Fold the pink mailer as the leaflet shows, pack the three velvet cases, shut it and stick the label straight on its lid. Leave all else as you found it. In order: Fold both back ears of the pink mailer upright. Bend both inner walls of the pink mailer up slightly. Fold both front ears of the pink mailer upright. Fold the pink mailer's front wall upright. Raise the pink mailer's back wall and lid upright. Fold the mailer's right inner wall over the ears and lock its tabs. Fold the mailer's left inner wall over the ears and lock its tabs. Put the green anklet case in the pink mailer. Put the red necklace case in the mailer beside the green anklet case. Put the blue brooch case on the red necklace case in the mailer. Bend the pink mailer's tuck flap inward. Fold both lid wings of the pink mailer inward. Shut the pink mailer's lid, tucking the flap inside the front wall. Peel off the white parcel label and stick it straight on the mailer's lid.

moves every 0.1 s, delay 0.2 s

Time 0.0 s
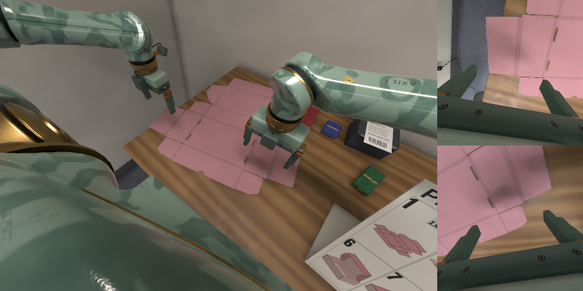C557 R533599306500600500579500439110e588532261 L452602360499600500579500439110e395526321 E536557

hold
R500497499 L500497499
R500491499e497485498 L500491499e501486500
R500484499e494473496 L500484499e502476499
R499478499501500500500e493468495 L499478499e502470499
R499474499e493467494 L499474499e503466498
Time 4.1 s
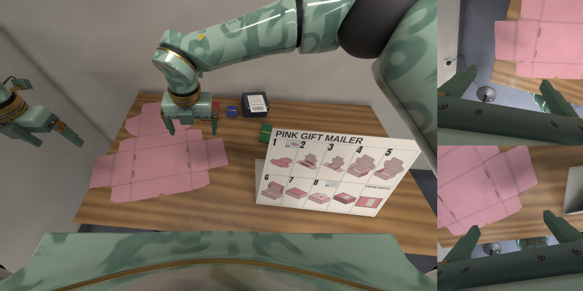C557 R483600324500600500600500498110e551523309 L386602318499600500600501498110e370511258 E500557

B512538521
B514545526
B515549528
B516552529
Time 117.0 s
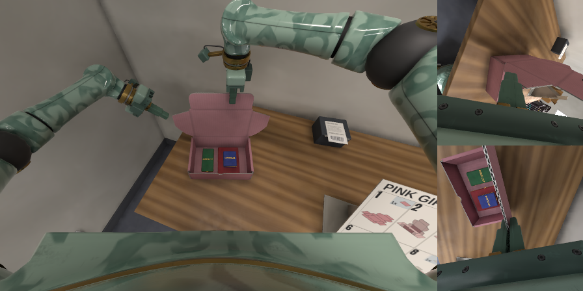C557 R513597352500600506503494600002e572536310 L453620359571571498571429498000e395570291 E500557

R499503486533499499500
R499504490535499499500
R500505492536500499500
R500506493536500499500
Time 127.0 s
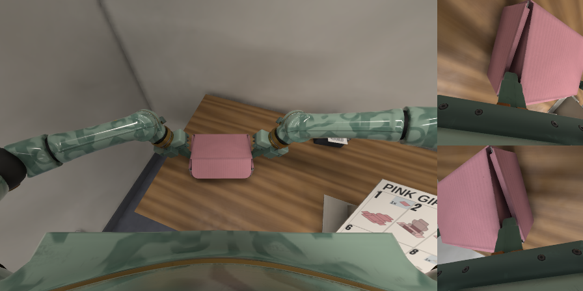C557 R533641325456590507589545489000e612556289 L474641327545589504589455507000e392575285 E500557

R545495498503493496500 L477496537506500484500
R543482501506485492500e520480484 L485501550507501484500
R534467504510476488540 L494504555507501486500
R518455504512472486540 L503506553505500490500
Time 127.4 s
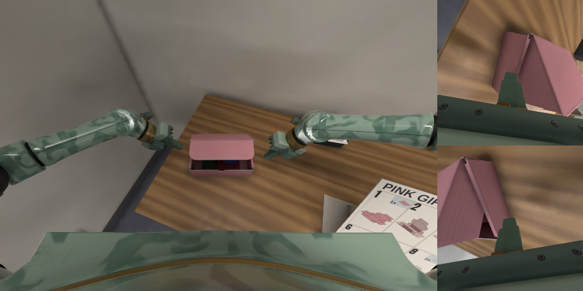C557 R549639325460591506592540497000e619554282 L464639339561578510579438502000e387575280 E500557

R502449502512471486540 L512507547503499495500
R486450500512471485537 L527510532501499498500
R471455499512471485500 L538513517
R457464498512471485500 L538514506
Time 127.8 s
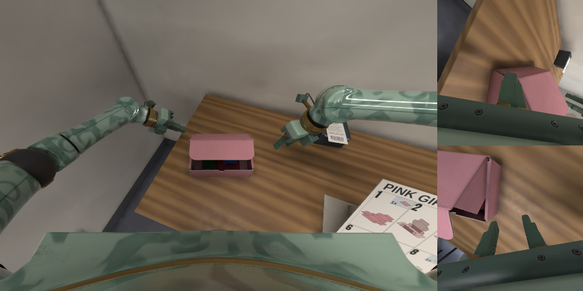C557 R555619326476597510589518541055e623542279 L467642361572568514569428498000e401582288 E500557

R448473497512472485500e454474540 L532514499
R443480498512472485500 L522511496
R440484498512471486500 L512506497
R438489499513472486500 L505502498
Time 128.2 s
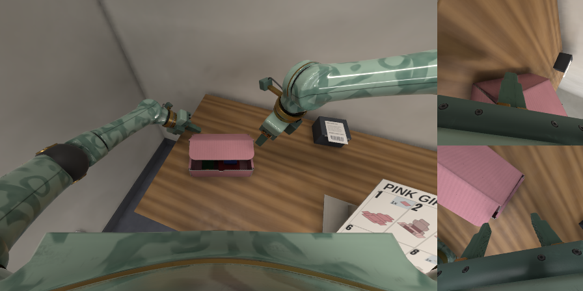C557 R535605325492597521564489576070e610531293 L482648362572568513569428499000e415585293 E500557

R438494500513472487500
R442498499511474488500
R448501499509479490500
R460502500506487494500
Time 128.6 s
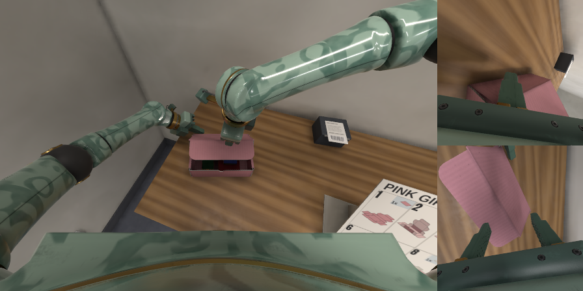C557 R509601325500593537521464591070e580524307 L484649362571569514569428498000e417586293 E500557

R474502500503494498500
R487501500
hold
hold
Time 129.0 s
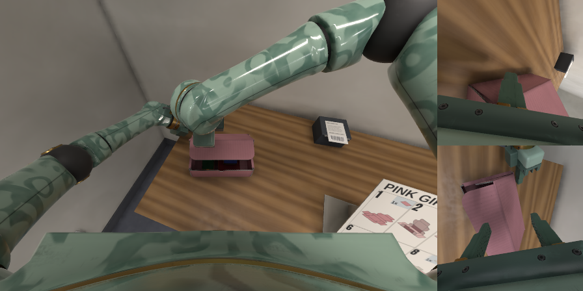C557 R493602326502590544502456590070e560525310 L484649362571569514570428498000e417586293 E500557

hold
R503510498500499500500 L499500497
R505520497 L498501495500499500500
R503522497500499500500 L499501495
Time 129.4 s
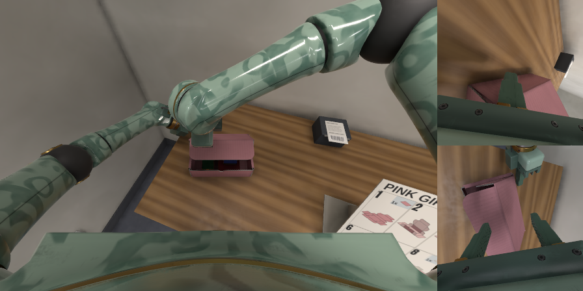C557 R493602326501590544502456590070e559525310 L484649362571569514569428498000e417586293 E500557

R501521497500499500503 L500501496
R501523495502500500500
R501524495505500500493
R500523496506500500500 L500500499
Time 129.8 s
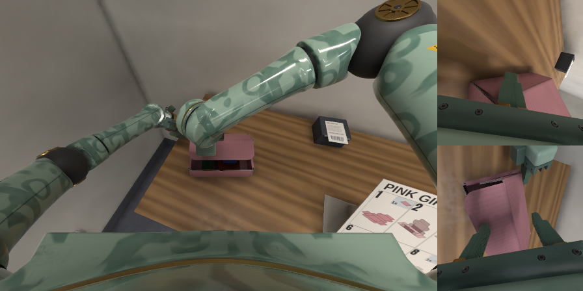C557 R494612325501590544501456590073e559531310 L484649360571569514570428499000e415586291 E500557

R500522497505500500492
R500520499505500500500
R500517501505500500494
R500513504505500500500
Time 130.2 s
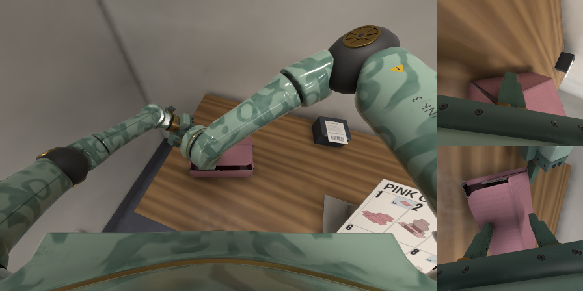C557 R494623323501586551501449586064e555539311 L484650360571569514570428499000e414587291 E500557

R500509507505500500500
R500506508504500500500
R501504509503500500500
R501505507
